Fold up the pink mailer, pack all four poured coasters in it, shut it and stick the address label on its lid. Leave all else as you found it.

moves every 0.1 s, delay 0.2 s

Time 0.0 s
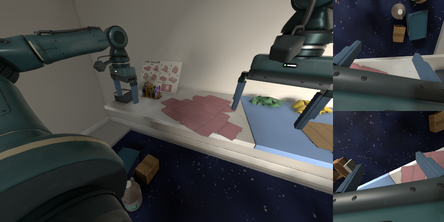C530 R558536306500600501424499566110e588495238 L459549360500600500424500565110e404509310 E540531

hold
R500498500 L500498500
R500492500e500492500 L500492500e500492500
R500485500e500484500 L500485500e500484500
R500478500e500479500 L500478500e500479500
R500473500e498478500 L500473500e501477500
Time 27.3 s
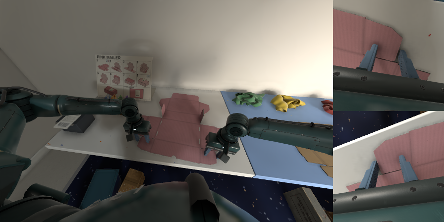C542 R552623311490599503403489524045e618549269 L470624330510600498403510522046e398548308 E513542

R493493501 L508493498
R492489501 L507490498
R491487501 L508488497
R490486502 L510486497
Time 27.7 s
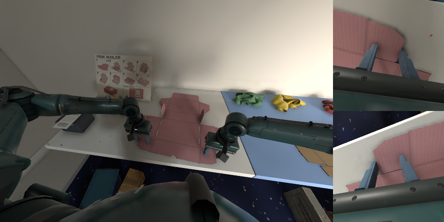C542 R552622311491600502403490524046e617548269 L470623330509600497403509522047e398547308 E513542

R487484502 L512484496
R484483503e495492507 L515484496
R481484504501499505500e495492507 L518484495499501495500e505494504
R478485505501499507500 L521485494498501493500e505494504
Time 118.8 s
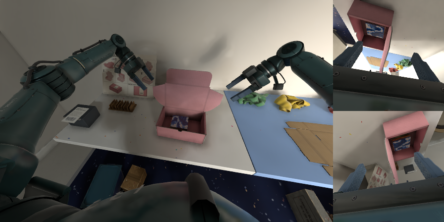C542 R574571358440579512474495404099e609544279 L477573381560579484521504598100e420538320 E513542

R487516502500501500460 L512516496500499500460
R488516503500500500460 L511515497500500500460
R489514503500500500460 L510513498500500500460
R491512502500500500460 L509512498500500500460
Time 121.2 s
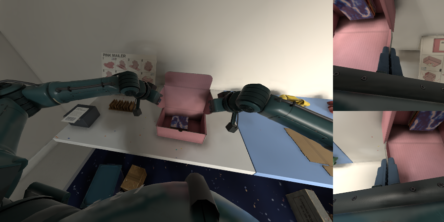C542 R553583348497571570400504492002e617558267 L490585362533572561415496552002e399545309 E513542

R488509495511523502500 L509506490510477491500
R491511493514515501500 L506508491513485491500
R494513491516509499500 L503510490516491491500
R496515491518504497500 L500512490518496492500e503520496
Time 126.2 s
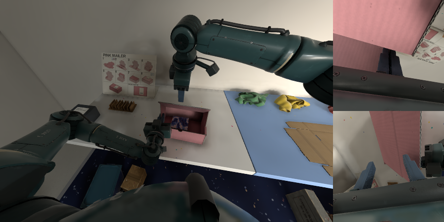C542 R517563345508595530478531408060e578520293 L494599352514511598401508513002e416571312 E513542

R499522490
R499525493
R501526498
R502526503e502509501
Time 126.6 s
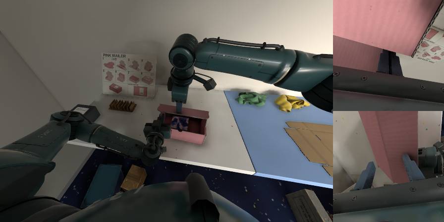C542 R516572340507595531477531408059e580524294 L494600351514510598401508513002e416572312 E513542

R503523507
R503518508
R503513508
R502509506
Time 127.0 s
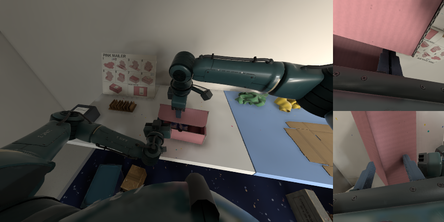C542 R516581342507595530477531408060e580528294 L494599352514511598401508513002e416572312 E513542

R501502500
R500494494
R499486492
R499483493500500500500
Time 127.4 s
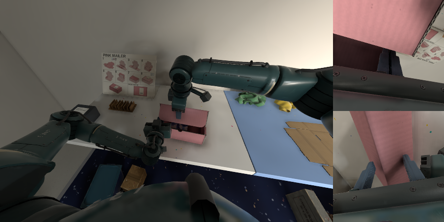C542 R516582342507595530477531408060e580529295 L494599352514511598401508513002e416572312 E513542

R500487496
hold
R500499500
hold
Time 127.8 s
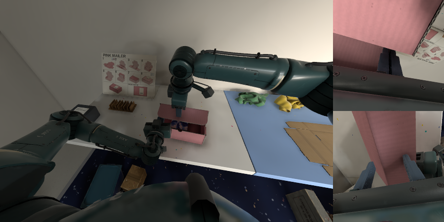C542 R516577340507595530477531408060e581526294 L494599352514512598401508513002e416571312 E513542

hold
hold
hold
R500500501
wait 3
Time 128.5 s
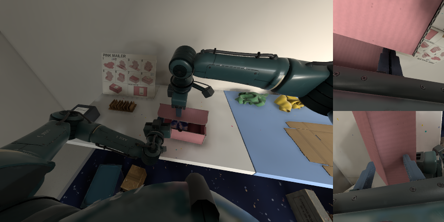C542 R516576340507595530477531407060e580526294 L494599352514511598401508513002e416571312 E513542

L500500500501500499538
hold
hold
hold
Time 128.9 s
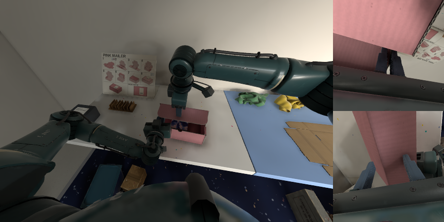C542 R516576340507595530478531407060e580526294 L494599352514511598401508513012e416571312 E513542

hold
hold
L499499494
L496498480500501500500e498501499
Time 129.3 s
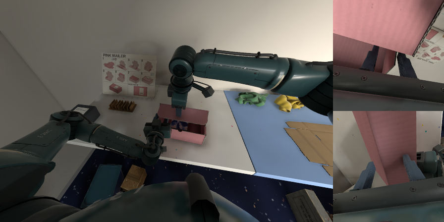C542 R516576340507595530478531407060e580526294 L494599352514510598401509513040e416572312 E513542

L490498472497503497500e487499495
L479499475490507489500e464489485
L472502486484510481500e444476475
L473505503479512477500e439462469
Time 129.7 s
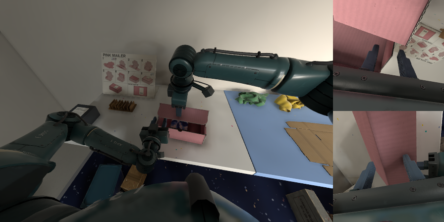C542 R516576340507595530477531407060e580526294 L491598343518514597402513516040e414571311 E513542

L480507517477513475500e444458466
L495511530476513475500
L511514537477513477500
L516517528484509485500
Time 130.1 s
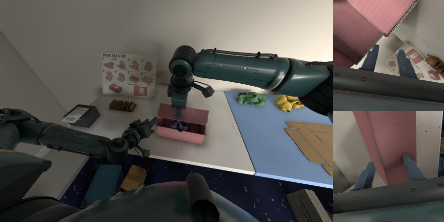C542 R516576340507595530478531408060e581526294 L481601346541532585417551521040e391558299 E513542

L513519513493504494500
L507514503498502498500
L503507500
hold
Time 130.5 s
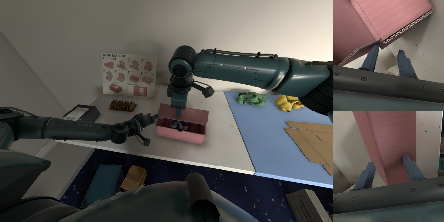C542 R516576340507595530477531408060e580526294 L486608355556538574430569517041e389556298 E513542

hold
hold
L499506501
L499508501
L499508501
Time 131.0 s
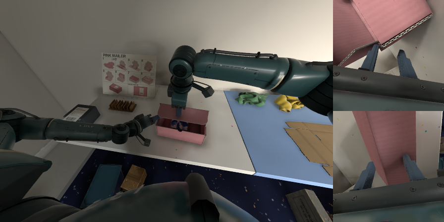C542 R516576340507595530477531408060e580526294 L487608355557537573431570518041e390558298 E513542

hold
L497507501
hold
R500502501 L497507501499499502503
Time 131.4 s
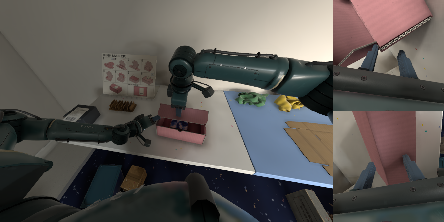C542 R516576340507595530477531408060e580526294 L487609355557537573432571518042e390558298 E513542

R499507501500501500500
R499512501500502500500 L496508501
R499515504501502500500
R500516508502501499500
R502515511503500499500
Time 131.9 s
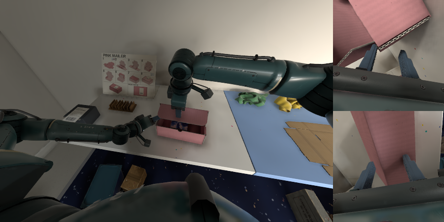C542 R516579340508595530476531408060e580527294 L487610355557537573431571518046e390558298 E513542

R502514512504500499500
R502514511505500499500
R502514510505500499500
R501514507505500499500
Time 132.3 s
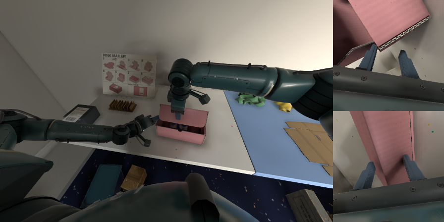C542 R516584343509594533476535409060e580530295 L487610355557537573431571518046e390559298 E513542

R501514504505500499500
R500515502504500499500
R501518501e498504501
R500519499
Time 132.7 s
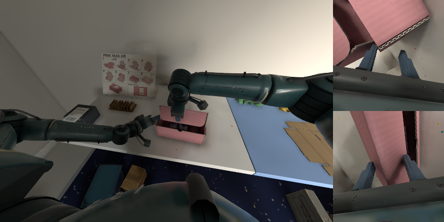C542 R517589345510591539477541412060e580533295 L487610355557537573431571518046e390559298 E513542

R500518497
R499515493497500501500
R498513490492500502500
R498511490486500503500
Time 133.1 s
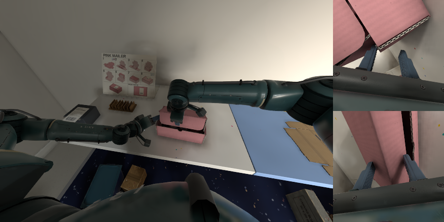C542 R516595344511590542477543413061e580535296 L487610355557537573431571518046e390558298 E513542

R497510490481501505500 L496504501
R497510491478501506500 L490494503e494489497
R498511492477500505500 L481483505502499504500e488481492
R501512495479500504500 L472473511511498515500
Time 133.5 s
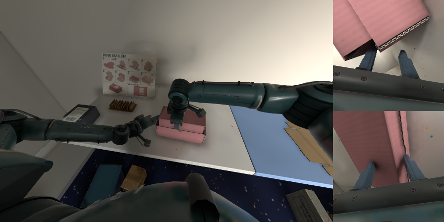C542 R516598341507596527475528407061e579538296 L487610355557537573431571518046e390558298 E513542

R501513497482500504500 L467469513520498526500
R500510499488500503500 L466477512524498535500
R500508499 L466481512527498538500
L463483510527499540500e492491491
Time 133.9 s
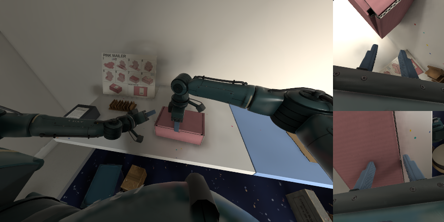C542 R515603338500600498475498403060e576543296 L476601358549538579418552525045e385550294 E513542

R501503499 L458484507526500540500e488490484
R501490500501500500500 L449486502523501540500
R505475501503501500500 L442489495519503538500
R520467505505501502500 L438493488513504534500
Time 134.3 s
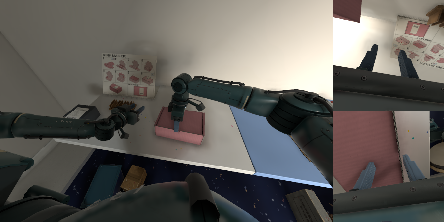C542 R515603338499600495475495403060e575544297 L460593362529527592407487534045e381546289 E513542

R537472510504500504500 L438497485507504529500
R549481514503500506500e542492483 L438500484504505526500
R553487515502500508500e542497481 L438500483503505525500
R554490516502500508500e538501480 L438500483503504524500e497493439
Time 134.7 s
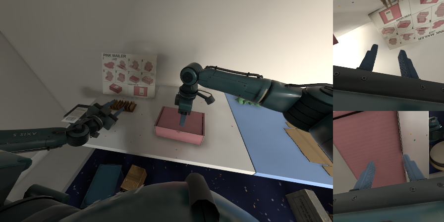C542 R523592341496600501474500403060e584539294 L435590358523522595428438532045e370542265 E513542

R552491515502500507500e532502482 L440499484504504523500
R535494510501500505500e520502487 L456501488503503517500
R518497506501500503500 L472501493501502511500
R509499504 L481500496501502508500
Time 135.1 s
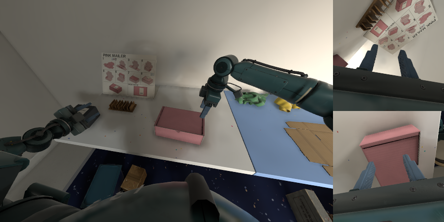C542 R546588347485599504474500403060e600539286 L408589350522526594457416533045e368539239 E513542

R509498503500500501500 L481498496501501507500
R510498502500500501500 L480498494501501508500e510533474
R510499503500500501500 L479499495501501508500e516552470
R508499502500500501500 L475499494501501509500e522560474
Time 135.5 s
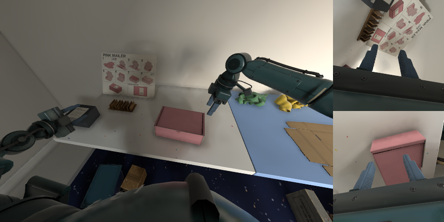C542 R552586349481598505474500403060e603539284 L398589347521528594470410533045e370544229 E513542

L462500490501501515500e526556479
R502500501 L451500486502503519500e524544486
L454501486502504518500e513521493
L465500490502503514500e504506497
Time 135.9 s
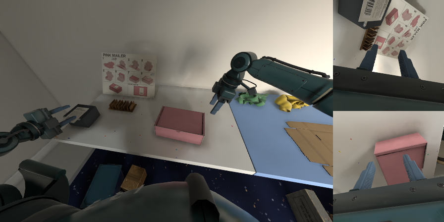C542 R555586349480598505474500403060e604539283 L387589344519530594485407532045e379566218 E513542

L480500495501501508500e501501499
hold
hold
hold
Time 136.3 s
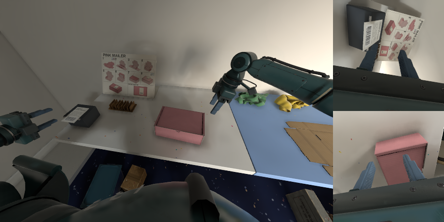C542 R556586349480598505474500403060e604539283 L372589339518531594505405530045e383573216 E513542

L500511499503499500485e506509498
L500522498507499499500e513521497
L500530497510499498500e521532498
L502533497511499498500e520529500
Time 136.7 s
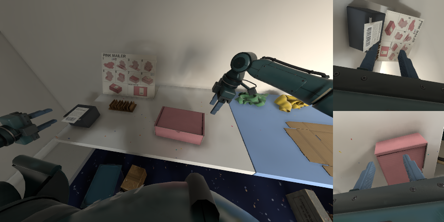C542 R556586349480598505474500403060e604539283 L372591339517529594505404529040e383574216 E513542

L503531502510498498500e513520504
L502523512508498499500e507517513
L503513520506499500500e503515520
L504506523504500500500e499509521
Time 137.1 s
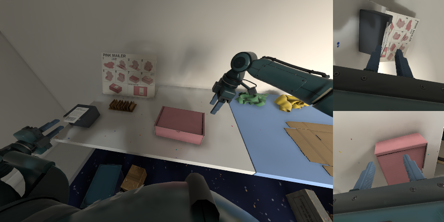C542 R556585350480598505474500403060e604539283 L373604338516514598502401514030e391585216 E513542

L503501518e497504516
L501500509e498502508
Le499500502
L500500500
